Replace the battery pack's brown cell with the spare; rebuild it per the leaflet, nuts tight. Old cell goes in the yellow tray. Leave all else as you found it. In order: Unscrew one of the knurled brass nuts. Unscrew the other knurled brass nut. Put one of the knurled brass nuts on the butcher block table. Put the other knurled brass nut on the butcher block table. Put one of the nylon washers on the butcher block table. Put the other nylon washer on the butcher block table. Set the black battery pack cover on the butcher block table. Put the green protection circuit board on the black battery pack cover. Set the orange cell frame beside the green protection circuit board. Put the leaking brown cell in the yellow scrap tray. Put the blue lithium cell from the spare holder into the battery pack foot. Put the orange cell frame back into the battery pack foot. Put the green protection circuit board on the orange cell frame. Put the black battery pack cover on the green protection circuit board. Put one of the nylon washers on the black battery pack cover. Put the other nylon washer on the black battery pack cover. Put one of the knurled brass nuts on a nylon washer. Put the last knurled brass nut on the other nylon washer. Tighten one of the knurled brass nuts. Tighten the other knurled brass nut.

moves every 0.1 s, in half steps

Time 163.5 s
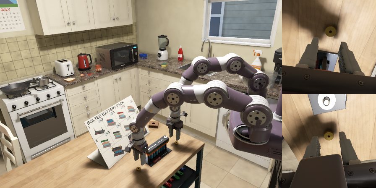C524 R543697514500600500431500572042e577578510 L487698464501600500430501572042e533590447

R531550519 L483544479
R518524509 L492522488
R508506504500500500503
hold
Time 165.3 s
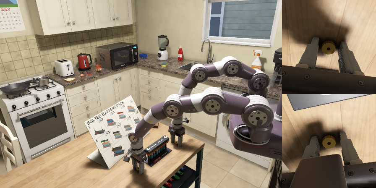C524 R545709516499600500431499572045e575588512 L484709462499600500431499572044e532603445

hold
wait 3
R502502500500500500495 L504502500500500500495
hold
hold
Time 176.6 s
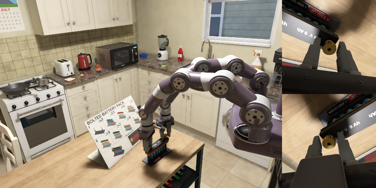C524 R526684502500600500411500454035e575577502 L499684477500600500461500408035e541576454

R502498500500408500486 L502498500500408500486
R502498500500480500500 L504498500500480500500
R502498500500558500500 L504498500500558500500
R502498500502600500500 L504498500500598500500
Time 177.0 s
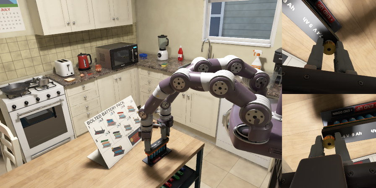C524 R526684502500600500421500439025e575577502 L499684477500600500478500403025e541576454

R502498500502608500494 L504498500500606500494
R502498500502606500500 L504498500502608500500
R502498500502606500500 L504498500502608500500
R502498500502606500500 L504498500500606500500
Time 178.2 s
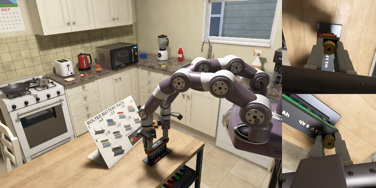C524 R526684502500600500512500599025e575577502 L499684477500600500445500584025e541576454

R502498500502606500500 L502498500500606500500
R502498500502606500500 L502498500500608500500
R502498500502600500500 L502498500502600500500
R502498500500564500500 L502498500502564500500
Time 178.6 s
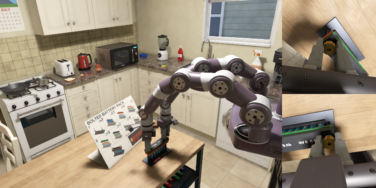C524 R526684502500600500577500564025e575577502 L499684477500600500518500598025e541576454

R502498500500524500500
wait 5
R502498498
hold
hold
R502498500
hold
hold
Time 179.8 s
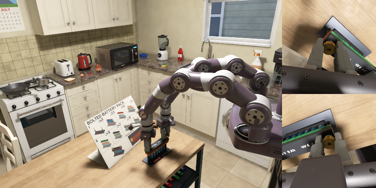C524 R526684502500600500583500556025e575577502 L499684477500600500528500596025e541576454

hold
R502498500500458500510 L502498500500458500510
R502498498500414500500 L502498500500414502500
R502498498500394500500 L502498500500394502500
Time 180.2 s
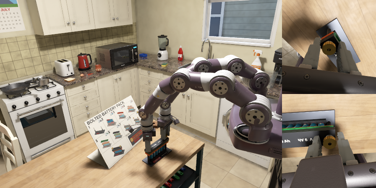C524 R526684502500600500555500583035e575577502 L499684477500600500489500599035e541576454

R504498500498394500500 L504498500500394500500
R504498500498394500500 L504496500500394500500
R504498502498392500500 L502496502500394500500
R502498500500392502500 L502498502498394500500
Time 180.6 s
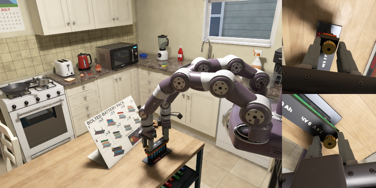C524 R526684502500600500481500598035e575577502 L499684477500600500422500563035e541576453

R502498500500394502500 L504500500498392500500
R502498500500394500500 L502498500500392500500
R504498502498394500500 L502498500500394500500
R504498500498394500500 L502498500500394500500
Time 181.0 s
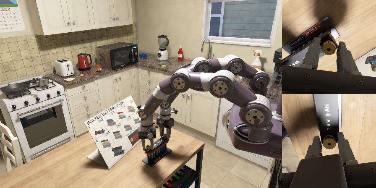C524 R526684502500600500418500557035e575577502 L499684477500600500400500490035e541576453

R502498500500394500500 L504498500498394500500
R502498500500392500500 L504496500498394500500
R502498500498392502500 L502496500500394500500
R502498502498394502500 L502498500500394502500
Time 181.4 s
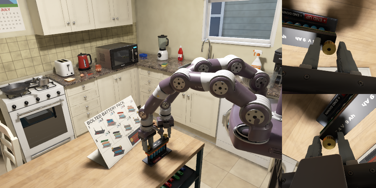C524 R526684502500600500402500482035e575577502 L499684477500600500436500423035e541576453

R502498502500394500500 L502498500500392500500
R504498500500394500500 L504498500500392500500
R502498500498408500485 L502498500500408500486
R502498500498480502500 L502498500500480500500
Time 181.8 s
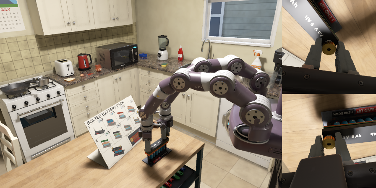C524 R526684502501600500434500425025e575577502 L499684477500600500497500400025e541576453

R502498500500558502500 L502498500500558500500
R502498500502598500500 L502498500500598500500
R502498500502606500500 L502498500500608500500
R502498500500606500494 L502498500500608500494
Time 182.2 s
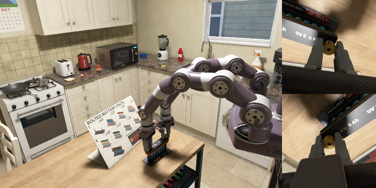C524 R526684502500600500401500483025e575577502 L499684477500600500435500424025e541576453

R502498500500608500500 L502498502500606500500
R504498500500608500500 L502498502502606500500
R504498500502606500500 L504498502502606500500
R502498500502606498500 L504498500500606500500
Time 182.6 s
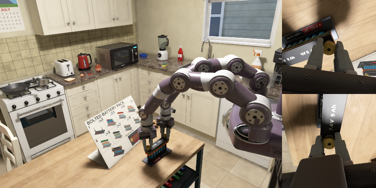C524 R526684502500600500418500558025e575577502 L499684477500600500400500492025e541576453

R502498500500606500500 L504498500500606500500
R502498500500606500500 L504498500500608500500
R502498500500608500500 L504498500500608500500
R504498500500608500500 L504498500500606500500
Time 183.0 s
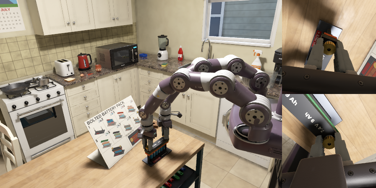C524 R526684502500600500483500598025e575577502 L499684477500600500423500564025e541576454

R504498500502606500500 L504498500502606498500
R504498500502606500500 L504498500502608498500
R502498500502606500500 L504498500500608500500
R502498500502606500500 L504498500500606500500
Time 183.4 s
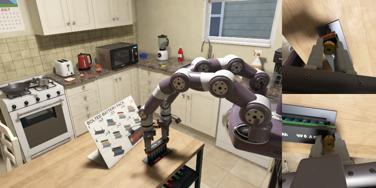C524 R526684502500600500556500583025e575577502 L499684477500600500491500600025e541576454

R502498500500600500500 L504498500500598500500
R502498500500564500500 L504498500502564500500
R502498500500524500500
L504498500500504500500
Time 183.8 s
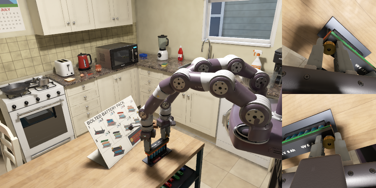C524 R526684502500600500583500556025e575577502 L499684477500600500528500596025e541576453

hold
hold
R502498500500458500510 L504498500500456500510
R502498500500414500500 L504498500500412500500
R502498500500394500500 L504498500500392500500
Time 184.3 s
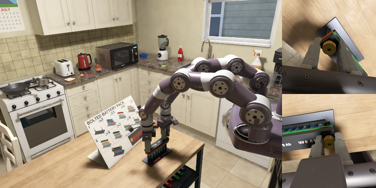C524 R526684502500600500563500578025e575577502 L499684477500600500499500600035e541576453

R502498500498392500500 L502498500500392500500
R502498500498392500500 L502498500498394500500
R502498500498394502500 L502498500498394500500
R504498500500394502500 L502498500500394500500
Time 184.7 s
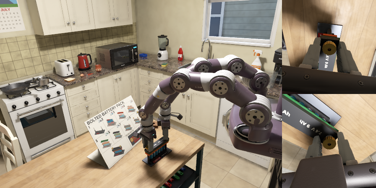C524 R526684502500600500490500600035e575577502 L499684477500600500429500570035e541576454

R504498500500394500500 L502496500500394500500
R504498500500394500500 L502496500498394500500
R502500502498394500500 L502498500498392500500
R502500502498394500500 L502498500500394502500
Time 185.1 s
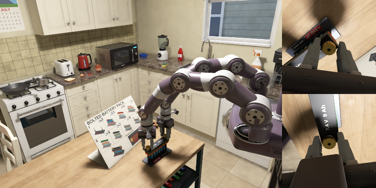C524 R526684502500600500423500564035e575577502 L499684477500600500400500500035e541576453

R504498500500394500500 L502498500500394502500
R504496500500394502500 L502498500500394500500
R504498500498392502500 L504498500500392500500
R502498500498394500500 L504498500498394500500
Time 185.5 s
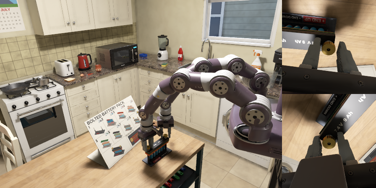C524 R526684502500600500400500492035e575577502 L499684476500600500429500430035e541576453

R502498502500394500500 L502498502498394500500
R502498502500392500500 L502498502500394500500
R504500500498406500486 L502498500500408500486
R504498500500480500500 L504498498500480500500
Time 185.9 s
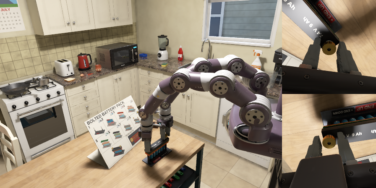C524 R526684502501600500433500426026e575577502 L499684477500600500495500400025e541576454

R502498500500560502500 L502498500500558500500
R502498500502600502500 L502498500502598500500
R502498500502606500500 L502498500502606500495
R502498500500606500495 L502498500500608500500
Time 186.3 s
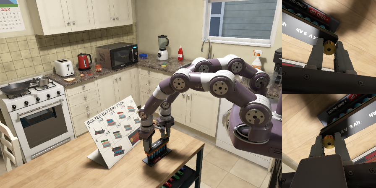C524 R526684502500600500403500474025e575577502 L499684477500600500443500418025e541576453

R502498500500608500500 L502498500500608500500
R502498500500608500500 L502498500500606500500
R502498500500606498500 L502498500502606500500
R502498500502606498500 L502498500502606500500
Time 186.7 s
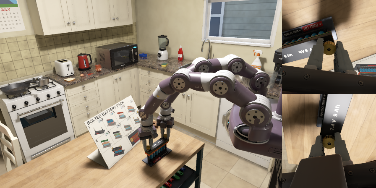C524 R526684502500600500413500549025e575577502 L499684477500600500402500482025e541576453

R502498500502606500500 L502498500500606500500
R502498500500608500500 L502498500500608500500
R502498500500608500500 L502498500500608500500
R502498500502606500500 L502498500500606500500
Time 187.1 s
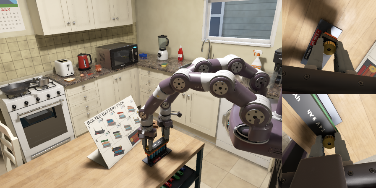C524 R526684502500600500473500596025e575577502 L499684477500600500418500557025e541576454

R502498500502606500500 L502498500500606500500
R502498500502606500500 L502498500500606500500
R502498500502608500500 L502498500500608500500
R502498500502606500500 L502498500500606500500
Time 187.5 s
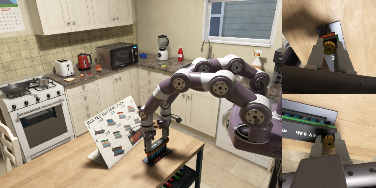C524 R526684502500600500549500587025e575577502 L499684477500600500481500598025e541576454

R502498502502598500500 L502498500500600500500
R502498502500564500500 L502498500500564500500
hold
R502498500500504500500
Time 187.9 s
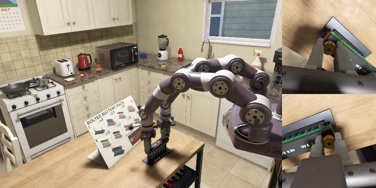C524 R526684502500600500583500556025e575577502 L499684477500600500528500596025e541576454

hold
hold
R502498500500456500510 L502498500500458500510
R502498500500414500500 L502498500500414500500
R502498500500394500500 L504498500500394500500
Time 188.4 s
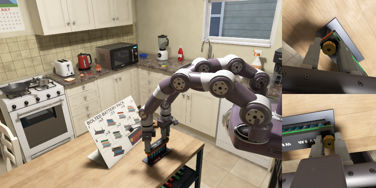C524 R526684502500600500563500578025e575577502 L499684477500600500499500600035e541576454

R502498500498392500500 L504498500500394500500
R502498500498392500500 L502498500500394500500
R504498502500394500500 L502498500500392500500
R504498500500394500500 L502498500500394500500
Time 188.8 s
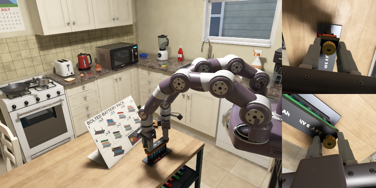C524 R526684502500600500490500600035e575577502 L499684477500600500429500570035e541576453

R504498500498394500500 L504496500500394500500
R502498500498394502500 L504496500498394500500
R502498502498394502500 L502498500498392500500
R502498500500392500500 L502500500500392500500
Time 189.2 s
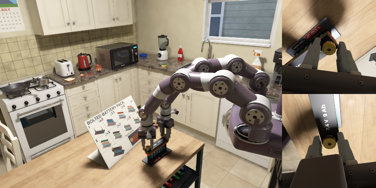C524 R526684502500600499423500564035e575577502 L499684477500600500400500500035e541576453

R502498500500392500500 L502498500500394500500
R502498500500394500500 L504498500498394500500
R504498500498394502500 L502498500498394500500
R504498500498394502500 L502498500500394500500
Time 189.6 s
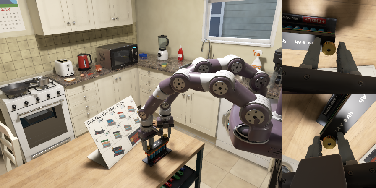C524 R526684502500600500400500492035e575577502 L499684477500600500429500430035e541576454

R502498502498394500500 L502496500500394502500
R502498502500392500500 L504498500500392500500
R502498500500406502486 L504498502500408500486
R502498500500480502500 L502498500500480500500
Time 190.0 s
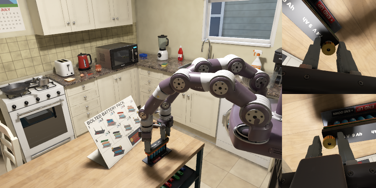C524 R526684502500600500433500426030e575577502 L499684477500600500495500400025e541576453

R502498500500558500500 L502498500500558500500
R504498500500600500500 L502498500500598500500
R504498500500608500500 L502498500500608500494
R504498500502608500494 L502498500500608500500
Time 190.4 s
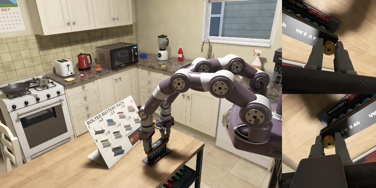C524 R526684502500600500403500474025e575577502 L499684477500600500442500418025e541576453

R504498500502606498500 L502498500502606500500
R504498500500606498500 L502498500502606500500
R504498500500608500500 L502496500502608500500
R504498502500608500500 L502496500500608500500
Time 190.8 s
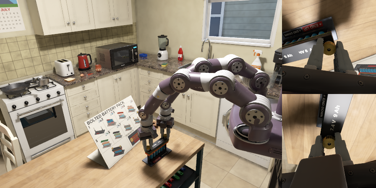C524 R526684502500600500413500549025e575577502 L499684477500600500402500483025e541576453

R504498502500606498500 L502498500500606500500
R504498502502606498500 L502498500500606500500
R504498500502608498500 L502498500502608500500
R504498500500608500500 L502498500502608500500
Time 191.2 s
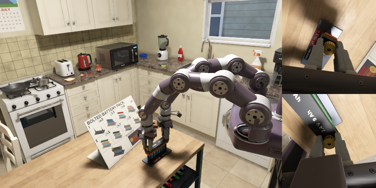C524 R526684502500600500473500596025e575578502 L499684477500600500418500557025e541576453

R502498500500606500500 L502498500500606500500
R502498502502606500500 L502498500500606502500
R502498502502606500500 L502498500502608500500
R502498502502606500500 L504498500502608500500
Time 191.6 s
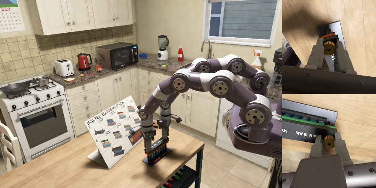C524 R526684502500600500548500588025e575578502 L499684477500600500482500598025e541577453

R502498500502600500500 L504498500500600500500
R502498500502564500500 L504498500500564500500
R502498500500524500500 L504496500500524500500
R502498500500504500500
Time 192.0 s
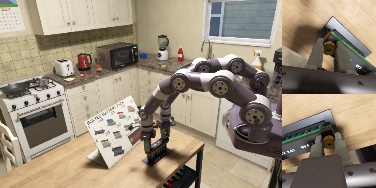C524 R526684502500600500583500556025e575577502 L499684477500600500529500596025e541576453

hold
hold
R502498500500456500510 L502496500500456500510
R502498500500414500500 L502496500500414500500
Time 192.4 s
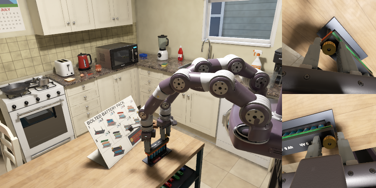C524 R526684502500600500570500571035e575577502 L499684477500600500509500600035e541576453

R504500500500396500500 L502498500500394500500
R504500500498394500500 L504498500500392500500
R504498502498392500500 L502498500498392500500
R502498502498394502500 L502498500498394500500
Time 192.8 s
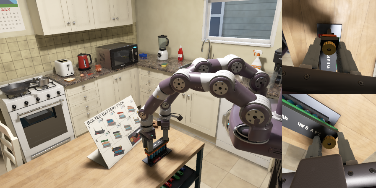C524 R526684502500600500500500600035e575578502 L499684476500600500436500577035e541576453

R502498500500394502500 L502498502498394500500
R504498500500394500500 L504498500500394502500
R504498500500392500500 L504498500500394502500
R502498500498392500500 L502498500500392500500
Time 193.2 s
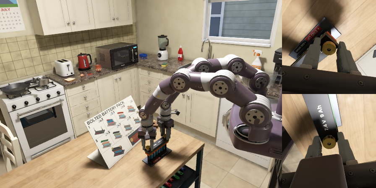C524 R526684502500600500430500571035e575578502 L499684477500600500401500510035e541576453

R502498500498394500500 L502498500498392498500
R502498502500394500500 L502498500498394500500
R502498502500394502500 L502498500500394500500
R502498500498394502500 L504498500500394500500
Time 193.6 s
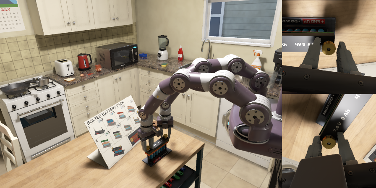C524 R526684502500600500400500502035e575578502 L499684477500600500422500437035e541576453

R504498500498394500500 L504498500500394500500
R504498500500394500500 L502498500498394500500
R502498500500394502500 L502498500498392500500
R502498500498408502482 L502498502500408502483
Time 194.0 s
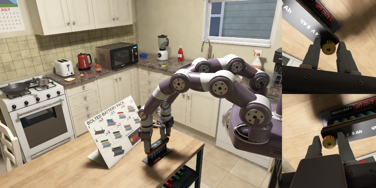C524 R526684502500600500427500432030e575578502 L499685477500600500488500401035e541577453

R502498500500480500500 L504498502500480502500
R504498502500558500500 L504496500500558500500
R504498502500598500500 L504496500500598500500
R502498502502606500500 L502496500500608500500
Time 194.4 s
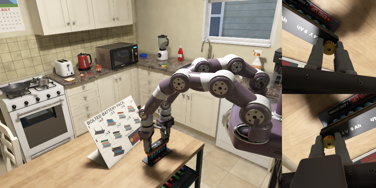C524 R526684502500600500406500465025e576577502 L499685477500600500451500413025e541576454

R502498500502608500490 L502496500500608500490
R504498500502606498500 L502496500500606500500
R504498500500606498500 L502496500500606498500
R504498500500606500500 L502496500502606498500
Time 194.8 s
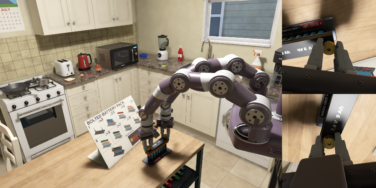C524 R526684502500600500409500540025e575578502 L499685477500600500404500472025e541576454

R504498500502608500500 L502496500502608500500
R502498500502608500500 L502496500502608500500
R502498502500606498500 L502496500500606500500
R502498502500606500500 L502496500500606500500
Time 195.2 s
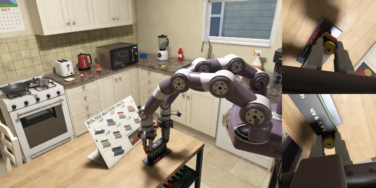C524 R526684502500600500463500593025e575578502 L499685477500600500412500548025e541576454

R504498502502608500500 L502496500500606500500
R504498500502606500500 L502496500500606500500
R504498502502606500500 L502496500500606500500
R504498502502606500500 L502496500500606500500
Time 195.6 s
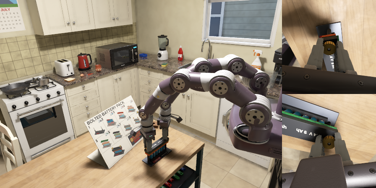C524 R526684502500600500539501592025e575578502 L499685477500600500471500596025e541576454

R504498502502606498500 L502496500500608500500
R504498502502600498500 L502496500502600500500
R504498502502564500500 L502496500500564498500
R504498502500524500500 L502496500500524500500
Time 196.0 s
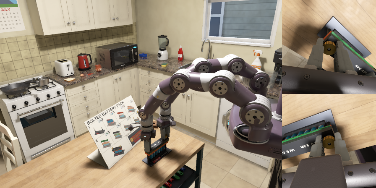C524 R526684502500600500583500556025e575578502 L499685477500600500528500596025e541577454

hold
hold
R504498502500456500511 L502496500500456500510
R504498502500412500500 L502496500500412500500
